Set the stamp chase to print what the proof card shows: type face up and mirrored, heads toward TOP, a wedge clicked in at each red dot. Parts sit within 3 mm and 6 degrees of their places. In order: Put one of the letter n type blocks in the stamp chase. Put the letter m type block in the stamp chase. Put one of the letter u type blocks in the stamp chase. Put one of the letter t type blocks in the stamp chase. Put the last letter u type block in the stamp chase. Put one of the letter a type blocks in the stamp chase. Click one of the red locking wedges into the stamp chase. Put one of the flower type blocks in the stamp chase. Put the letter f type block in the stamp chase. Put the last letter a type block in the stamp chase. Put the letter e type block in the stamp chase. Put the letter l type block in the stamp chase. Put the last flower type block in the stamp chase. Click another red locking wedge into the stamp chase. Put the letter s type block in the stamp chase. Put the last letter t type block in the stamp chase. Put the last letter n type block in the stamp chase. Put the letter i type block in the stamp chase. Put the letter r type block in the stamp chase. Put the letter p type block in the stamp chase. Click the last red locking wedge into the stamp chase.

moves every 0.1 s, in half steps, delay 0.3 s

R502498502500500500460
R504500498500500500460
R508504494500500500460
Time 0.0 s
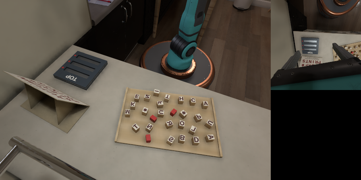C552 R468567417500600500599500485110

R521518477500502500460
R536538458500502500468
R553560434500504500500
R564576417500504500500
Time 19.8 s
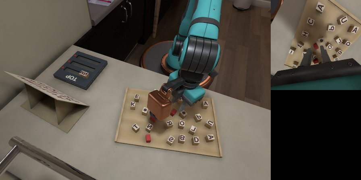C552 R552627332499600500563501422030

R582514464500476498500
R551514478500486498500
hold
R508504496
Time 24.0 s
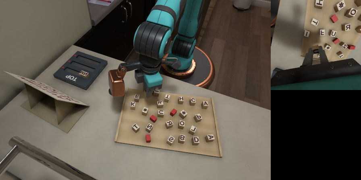C552 R510626352501600499525499403021

R359498569502542502500
R359498569502540502500
R357498569500540502500
R357498569500540502500
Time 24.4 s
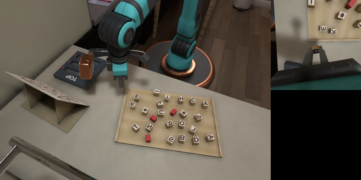C552 R486626364501600500501500400021

R359500567500540502500
R371504562502538502500
R387508555502534502500
R420510540502524502500
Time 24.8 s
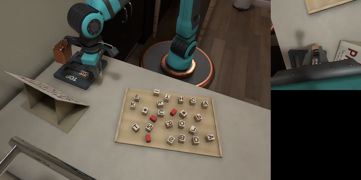C552 R462626375501600499477500403021

R451512526502514502500
R477506511
R492502504
hold
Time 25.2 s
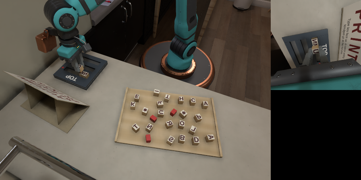C552 R444628384501600500460500408021

hold
hold
R502504502
R502512502
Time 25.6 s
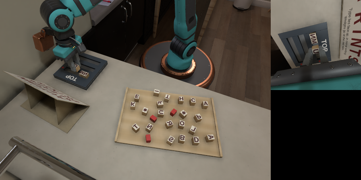C552 R442629385500600500459500409021

R502520502
R502526502
R502526502
R502524500
R504518500
